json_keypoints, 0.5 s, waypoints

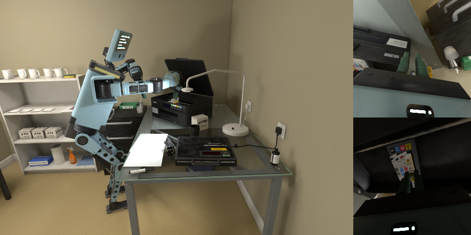R 631 -48 205, -9 20 -98, 37 -91 -21, 12. L 393 128 204, 28 12 -95, -38 93 1, 19. Base. Camera 19 -1606 621, 35 87 -34, 92 -38 -3
{"right": {"points": [642.2, -71.7, 322.3, 625.5, -34.0, 208.5, 637.1, -62.6, 201.7]}, "left": {"points": [359.3, 113.3, 318.0, 386.0, 146.2, 204.0, 400.5, 110.3, 203.7]}, "base": [0.0, 0.0, 0.000]}

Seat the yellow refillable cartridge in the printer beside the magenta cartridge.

{"right": {"points": [646.4, -71.2, 311.4, 632.4, -39.2, 196.2, 639.8, -57.3, 192.0]}, "left": {"points": [359.2, 113.4, 318.0, 385.9, 146.3, 204.1, 400.5, 110.3, 203.7]}, "base": [0.1, 0.0, 0.000]}
